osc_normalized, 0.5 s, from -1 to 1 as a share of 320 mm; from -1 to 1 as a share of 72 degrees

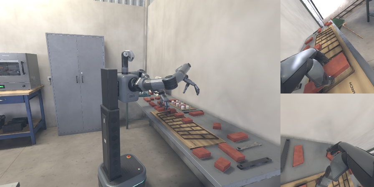R 519 -400 251, -1 0 -100, 57 -82 0, 96, tips 17 -13 122, 29 106 123, 6 107 125, -18 107 121. L 370 -212 76, -1 0 -100, 3 100 0, 43, tips 17 -17 124, 26 -76 125, 6 -77 125, -14 -42 57. Base. Camera -568 -1238 530, 53 82 -22, 84 -54 1

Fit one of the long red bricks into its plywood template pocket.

[0.000, 0.000, 0.000, 0.000, 0.000, 0.000, -1.00, 0.000, 0.000, 0.000, 0.000, 0.000, 0.000, 0.000, 0.000, 0.000, 0.000, 0.000, 0.000, 0.004, -0.002, -0.100, 0.007, -0.021, 0.002, 0.41, -0.007, 0.051, 0.013, 0.003, -0.025, 0.008, 0.000, -0.028, 0.007, 0.000, 0.000, 0.000, 0.000, 0.000, 0.000]
